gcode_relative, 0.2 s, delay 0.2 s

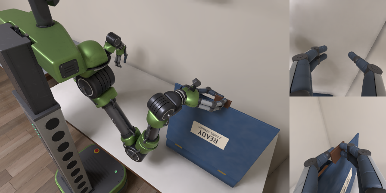R 342 -642 483, 66 -74 -10, -75 -66 -4, 9, tips 0 -13 145, 12 13 147, -12 13 147. L 538 177 172, 1 0 -100, 97 25 1, 53, tips 0 36 145, 12 -34 146, -12 -35 146. Base. Camera -229 -797 965, 53 51 -67, 70 -71 2

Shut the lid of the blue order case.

T1 G91 G1 X26.0 Y3.1 Z-4.4 A-0.4 B3.9 C-0.4 S0.0
T2 G91 G1 X0.0 Y0.0 Z0.0 A0.0 B0.0 C0.0 S52.8
